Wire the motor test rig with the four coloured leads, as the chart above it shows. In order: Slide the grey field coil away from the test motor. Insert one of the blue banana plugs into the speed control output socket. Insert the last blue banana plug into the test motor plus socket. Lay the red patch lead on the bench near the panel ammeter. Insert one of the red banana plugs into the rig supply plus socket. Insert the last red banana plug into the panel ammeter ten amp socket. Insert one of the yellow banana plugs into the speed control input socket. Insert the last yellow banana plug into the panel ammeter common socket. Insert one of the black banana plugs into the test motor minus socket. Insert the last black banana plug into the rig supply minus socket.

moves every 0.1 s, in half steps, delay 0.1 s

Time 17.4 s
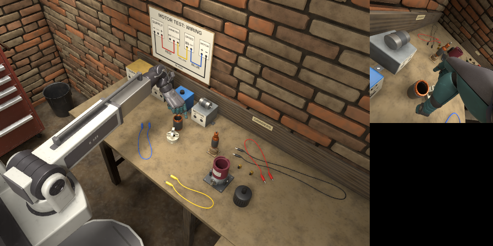C547 R497747496500600500578500437062t515492622i515602619m506537588r491531578l482532570e462696489

R420530493508464496500t500510499i500491501
R396538492508454496500t500510493i500491496
R385544491511448495500t500511488i500491491
R382548491512446496500t500509487i500491486
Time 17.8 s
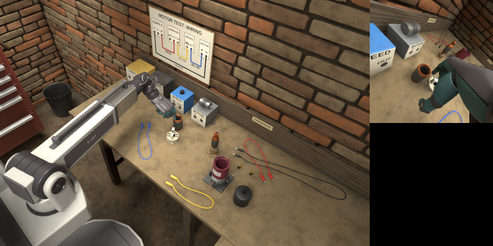C547 R481753496503600505591500458043t515505621i515590621m506536587r491531578l482532570e443701478

R385548491513448499500t501510490i501490488
R402544493512454501500t501509493i501490492
R424540494509462501500t501510495i501490496
R453532497506476502500t501510497i501491499
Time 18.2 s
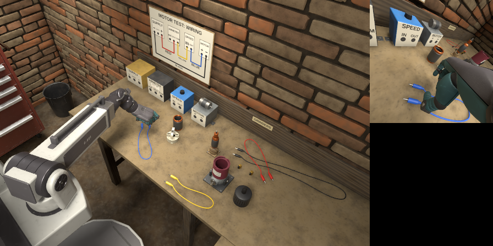C547 R457763494502599514600499495024t516518607i516577606m506536587r491531578l482532570e422709461

R477522498503486502500t501504499i501495500
R493512500t501504500i501495500
hold
hold
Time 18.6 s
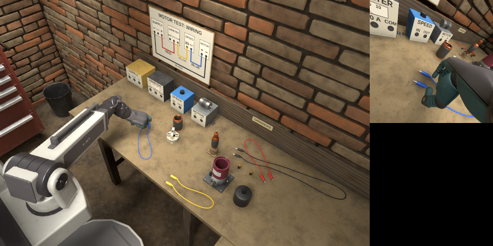C547 R450768493499599517600499507012t517526604i518569605m506536587r491531578l482532570e417713456

Rt500502500
Rt500499499i500498499r500500499
Rt500502499i501495498m500499497r500499496l501499498
Rt500501500i499500500m500500501r500500499l500500501
R504500501t500501500i500499500m500500501l500500501
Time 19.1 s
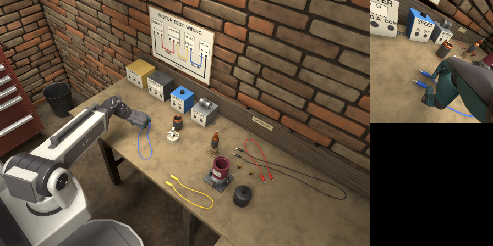C547 R450768493499599517600500507007t518528604i519564604m506536585r491531577l482532569e417713456

Ri499502501r500500501
hold
hold
R502510504500496500500i500501500
R504522508502492501500
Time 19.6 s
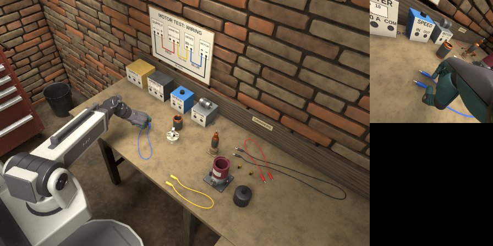C547 R450768494499599517600500507007t518529604i518566605m506536587r491531578l482532570e417713456

R505532511502492501500
R504536512500492500500
R503530509
R503518507
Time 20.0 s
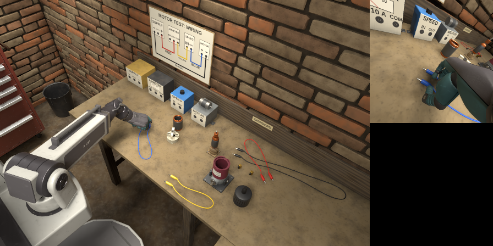C547 R450774496498599517599500513008t518529604i518566605m506536587r491531578l482532570e418718457

R502508501
hold
hold
hold
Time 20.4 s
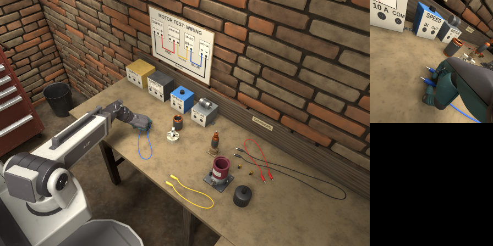C547 R450777497498599517599500514008t518529604i518566605m506536587r491531578l482532570e418720458

R502502501
R502506501
R503508499
R503508499
R503508499
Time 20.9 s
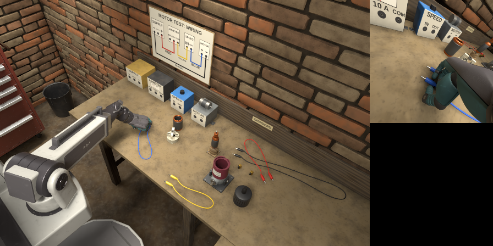C547 R450778497498599517599500514008t518529604i518566605m506536587r491531578l482532570e418721458

R503500499
hold
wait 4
R502502501t500503500i500497500
Rt500505501i500496500
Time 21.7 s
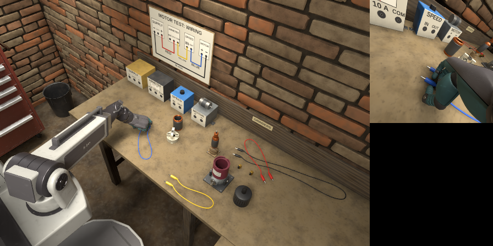C547 R450778497498599517599500514008t518529604i518566605m506536587r491531578l482532570e418721458

R502504501
Rt500503500i501496499
Rt500502500i501495499
Rt500502500
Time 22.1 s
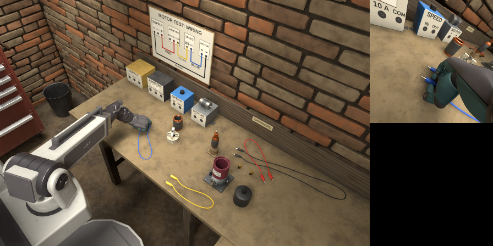C547 R450778497498599517599500514000t518533604i519561604m506536587r491531578l482532570e418721458

R504506501t500502501i501496500
R504504501t500503500i499500500
R503494499t500501500i500498499m500500499r500500499l501500500
R504480498500502500500t500503498i500496497m500499497r500499496l501500497
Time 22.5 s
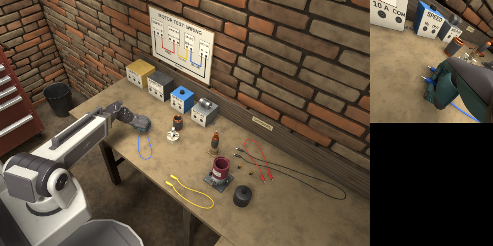C547 R450778497498599517599500514000t518535603i519559604m506536587r491531578l482532570e418721458

R507460500501508498500t500505497i501493496m500498496l502499496
R515446503501514496500m500498496r500499496
R533434508500526493500t500506498i501492496m500498496r500499496l502500496
R554430513499538487500m500498496r500499496l502500496
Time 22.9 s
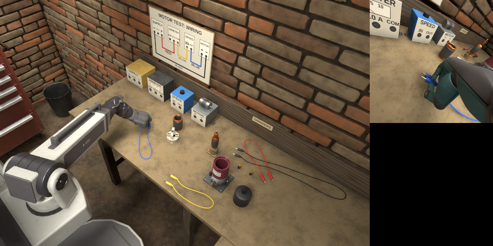C547 R452769497501598517600498506000t518536603i519558603m506534583r492530575l483531566e418716459

R578438520497552483500m501499496r500499496l501499496
R597454525496562481500t501506496m501499496r500499496l501499496
R605482531494562481500m500499496r500499496l500499496
R606504537493560483500m500499496r500499496
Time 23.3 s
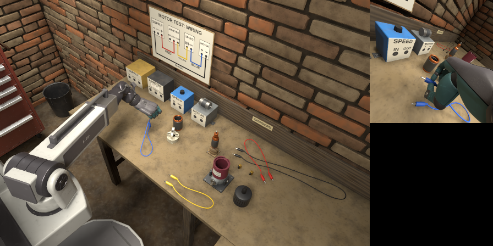C547 R469757501518598512594486468000t518536604i519557603m507533578r492529570l484530561e425708474

R591522537493550485500t501506496m500499496r500499496l500500498
R571530534494538488500m500499496r500500496l500501499
R543526525496522492500
R525518517498512496500m500500497r500500497l501501499
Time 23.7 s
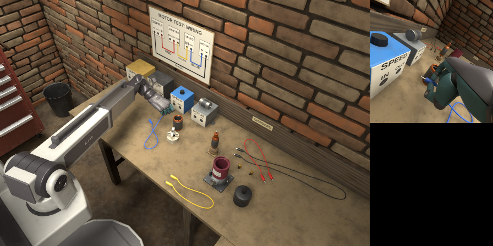C547 R487761508529596499577476440000t518537604i519557603m507531573r492528566l483530558e440715497

R512508508498504499500
hold
hold
Rt500507495i501494497m500501499r500501498
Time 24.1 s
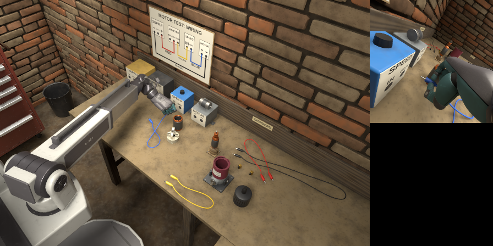C547 R489763510530595497574474438000t518537604i519557603m507532571r492528565l484531556e443718502

R503500499
R509500511500502500500
R517502521500504500500
R523514530500504500500
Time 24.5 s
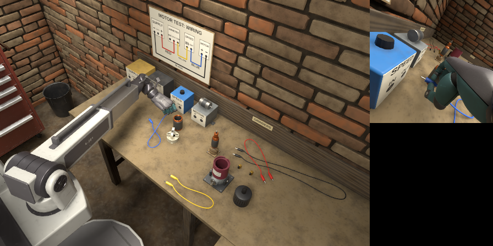C547 R490763511530595497574474438000t517537604i519557604m507532570r492529564l484531556e443718503

R524526531500504500500
R520526524
R513520514
R507510505
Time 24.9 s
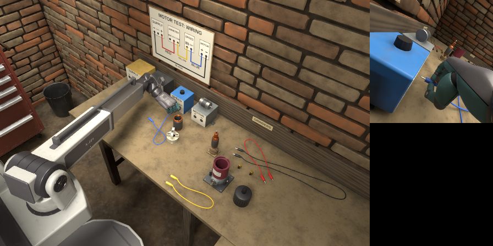C547 R494767517530595496572474436000t517537604i519557604m507532570r492529564l484531556e448722511

hold
hold
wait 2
R503500502
R508502503
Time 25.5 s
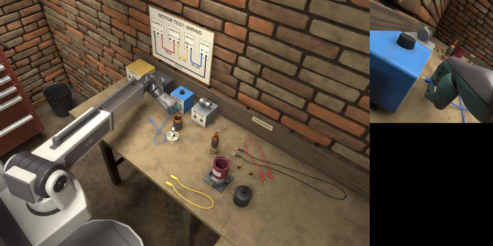C547 R494768518530595496572474436000t517537604i519557604m507532570r492529564l484531556e448723511

R510502507
R512500508
R510500510501500498500
R509500508504500498500
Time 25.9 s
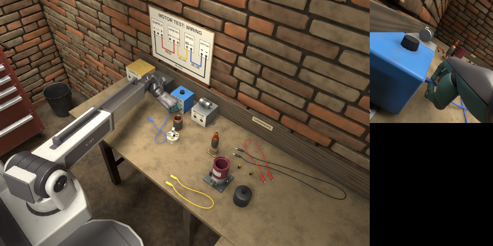C547 R495769519530595496572474436000t517537604i519557604m507532570r492529564l484531556e450723513

R505500506
hold
hold
hold
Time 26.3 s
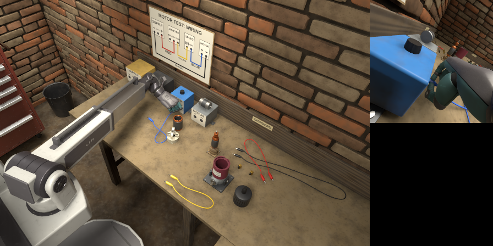C547 R496769520531595498572474436000t517537604i519558604m507532570r492529564l484531556e450724513

Rt502512491i503488492m500500502l500500502
Rt503520485i504481486r499501499l500500503
Rt504522482i505479483m500500501r499500499l500500502
Rt504524481i505479483
R503500502t504524480m500500499r500500498l501500500
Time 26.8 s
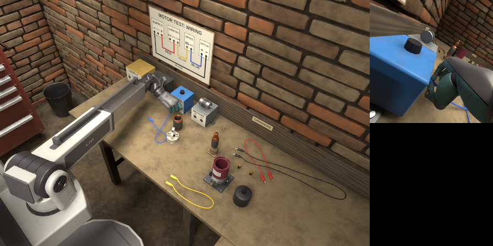C547 R496769520531595498572474436000t518537604i519556603m507532571r492529565l483531557e450724513

R507500505
R510500507t504524479m500500499
R510500510
R512500511
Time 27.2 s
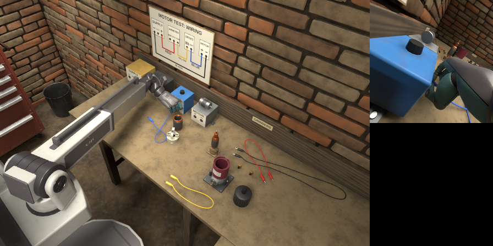C547 R497769521531595498572474436000t517538604i519556603m507532570r492529565l483531557e451724514

R514500512
R513500514
R513500514
R514500515t505523481i506478480
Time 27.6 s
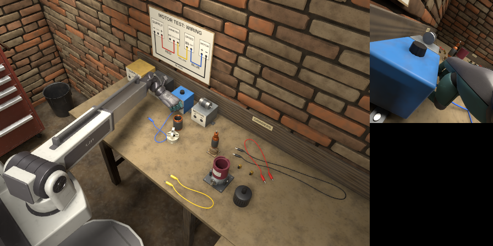C547 R498769522532595498572474436000t516538604i519556604m507532570r492529565l483531557e452724515

R517500517
R502502501
hold
hold
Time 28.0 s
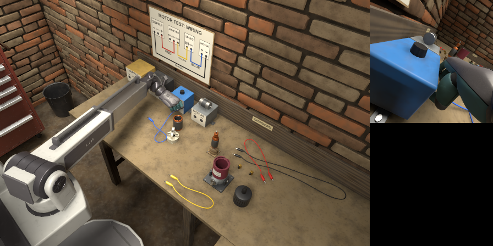C547 R498769522532595498572474436000t514538604i519556604m507532570r492529565l483531557e452724516

R503500502
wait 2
R503500499
R501500498
R499500497
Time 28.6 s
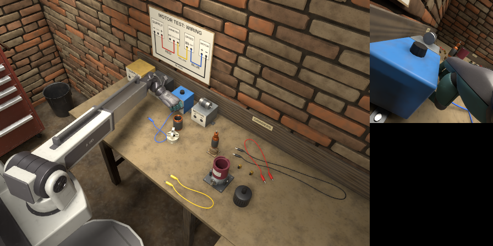C547 R498769522532595498572474436000t515538605i519556604m507532570r492529565l483531557e452724515

R498500496t504520484i504481484m500500499r500500498l500500499
Rt503516488i503485488m500499498r500499497l500500498
Rt502513490i503486490l500500499
Rt503516488i503484488
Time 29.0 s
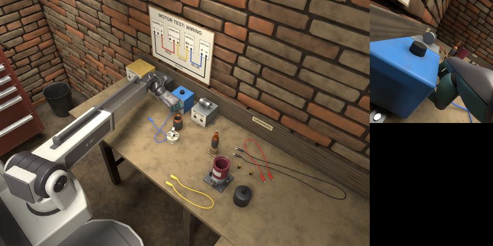C547 R498769522532595498572474436000t516538605i520556604m507532570r492529564l483531556e451724515

Rt503518486i503482486m500501501r499500500l501500501
R501500498t503520484i504481484l501500502
hold
hold
Rr500501499
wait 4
Rt503520486i504482485l500500501
Rt501510494i501490494r500500499
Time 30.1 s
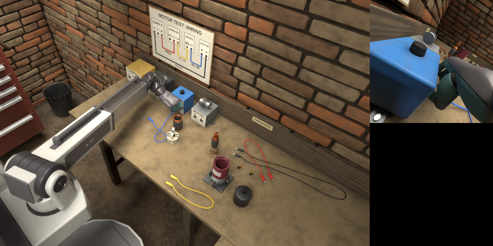C547 R498769522531595498572475436000t516538604i520556603m507533570r492529564l483531556e452724515

R501500498t500499500i501500500r500499500l501500500
Ri499501500r500500501l501500500
Rr500501500
Rt500499500i498500500r500501500
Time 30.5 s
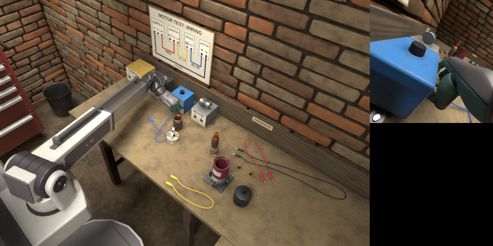C547 R498769522531595498572475436000t516537605i521558604m507533570r492529564l483531556e452724515

Rt500498500i499501500r500500499
Rt500494500i499505501m500500502r500500501l500500502
Rt501491499i498510501m500501508r499499505l500499505
Rt502494499i498510501m499501511r499499506l500500509
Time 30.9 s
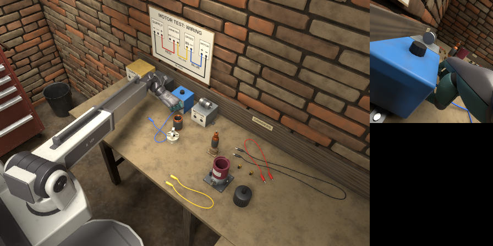C547 R498769522531595498572475436000t516533605i519561605m507533571r492529565l483531557e452724515

Rt502498499i499504500m499502511r499501509l500500508
Rm499503508l500502508
Ri500498500m500502506r500502505
R499496497500498500500m500501503l500502504
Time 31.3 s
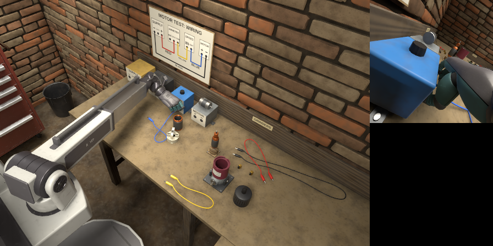C547 R498769522531595498572474436008t518529604i518568605m506535583r491530575l482531567e451724515

R494490491500496500500m500501503r500501502
R488478482502490501500l500501502
R481468475501486503500m500501501
R474464470502478504500
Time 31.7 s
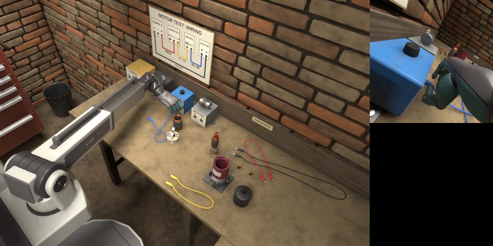C547 R496766520531595500576475439008t518529604i518567605m506536587r492531578l482532569e450721512

R468466468504466505500l500500501
R462476467504454508500
R458490469503444509500
R455500474502438511500
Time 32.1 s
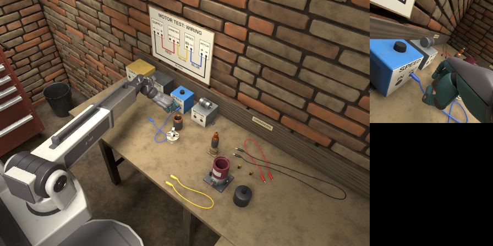C547 R488760513525596510590480462008t518529604i518567605m506536586r492531578l482532570e442714495

R453508477502432511500
R453512477501430513500
R453512477500430514500
R454512478498428513500
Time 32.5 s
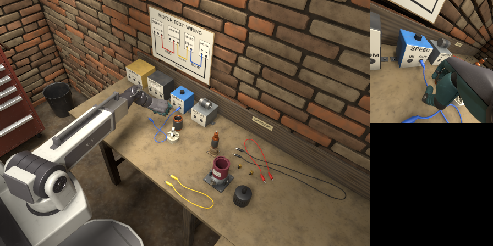C547 R477762509510598518599488510008t518529604i518567605m506536586r492531578l482532570e436712473

R456514482496430512500
R463514484495436511500
R469516488496444509500
R480518494497458508500
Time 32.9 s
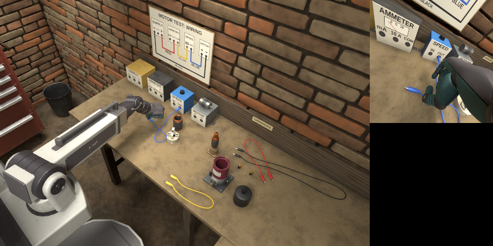C547 R467764505494599516583497556008t518529604i518567605m506536586r492531578l482532570e438711458

R491518496497472505500
R498512499498484503500
hold
hold
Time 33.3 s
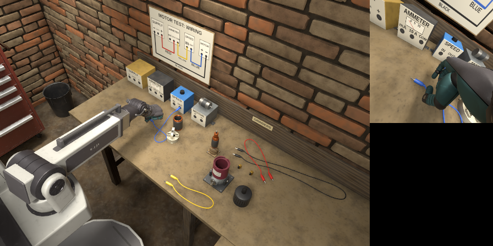C547 R464767504488599512571500570008t518529604i518567605m506536586r492531578l482532570e441713454

R502502501
R495514507
R490526515
R489538519
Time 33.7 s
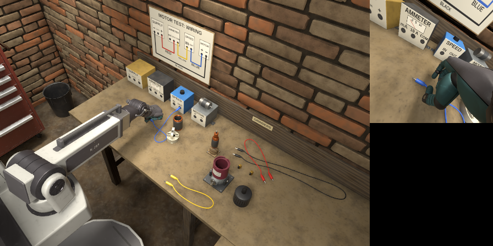C547 R463769505488599512571500570008t518529604i518567605m506536586r492531578l482532570e441714455

R489546519
R491540513
R497528505
R502512501
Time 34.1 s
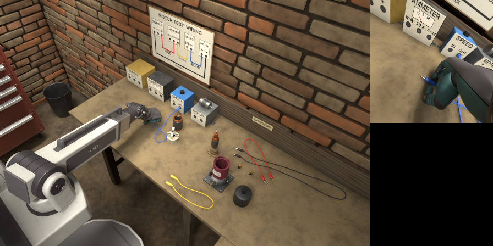C547 R461777508488599512571500570008t518529604i518567605m506536586r492531578l482532570e439721459

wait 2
Rt500503500i500497500
R501506498t500505500i501496500
hold
Ri501496500
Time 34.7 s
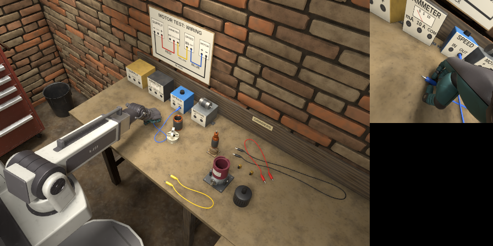C547 R461778508488599512571500570004t518531603i518564604m506536586r492531578l482532570e439722459

R502506501i500496500
Rt500502501i500496500
R503506499t500502501i500496499
Rt500503501i500498500
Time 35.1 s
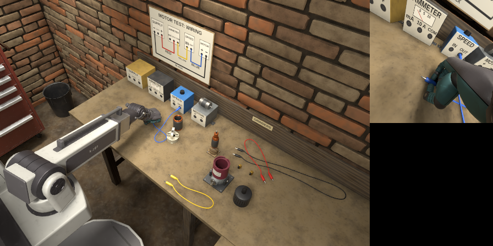C547 R461778508488599512571500570000t518534603i519559604m506536587r492531578l482532570e439722459

R503496499499502502500t500501500i500498499
R504484501499504502500t500503499i501496498m500499496r500499496l501499498
R506464499499510502500t500506497i501493496m500498496l502499496
R511448495498516503500t500504497i501495497m500498496r500499496
